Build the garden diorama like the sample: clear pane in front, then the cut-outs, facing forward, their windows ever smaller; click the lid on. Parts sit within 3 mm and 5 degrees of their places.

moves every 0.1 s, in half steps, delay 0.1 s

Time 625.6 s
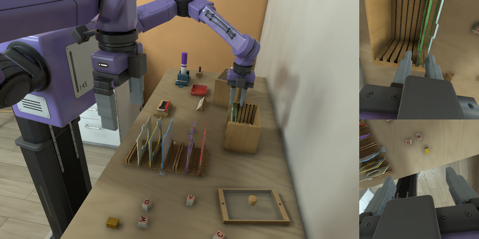C532 R480563356500600500467500405094e410521310 L563613465500600500402500519028e509531525

L452460475e486482512
L425468461
L404478449
L392486444
L387494442
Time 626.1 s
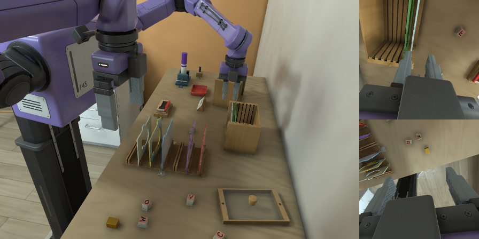C532 R480563356500600500467500405094e410521310 L550605458501600500402501519028e506526526

L385498443
L384498441499500503500e497476481
L384498441
L384498441
L386498440
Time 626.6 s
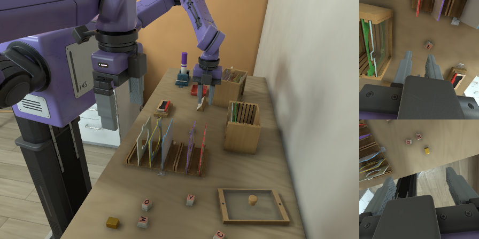C532 R480563356500600500467500405094e410521310 L526605446500600500402500519028e505520521

L386498440e503464447
L386498440e503464438
L388498444498498501500e501466435
L394498448
L411498455
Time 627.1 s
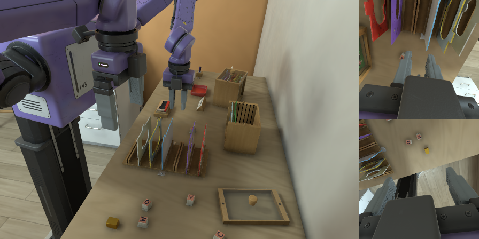C532 R480563356500600500467500405094e410521310 L502604434501600500402500518028e505512508

L433498464
L457500477
hold
hold
hold
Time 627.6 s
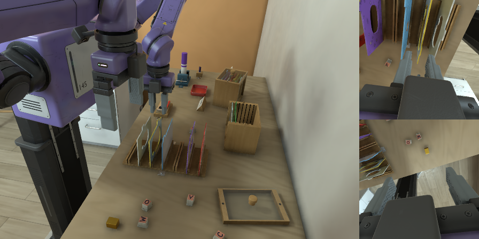C532 R480563356500600500467500405094e410521310 L490604429500600500402500518028e504508501

hold
hold
L499518498
L499536498
L500550500e518520478
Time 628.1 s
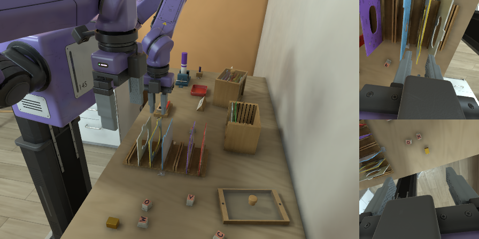C532 R480563356500600500467500405094e410521310 L490605429500600500402500518028e505509500

L500548500
L500542500
L500532500
hold
hold
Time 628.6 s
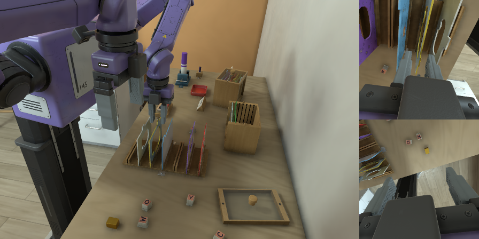C532 R480563356500600500467500405094e410522310 L490615428500600500402500518028e508512496

L498502501
L498500501500500500472
hold
L500500500
hold
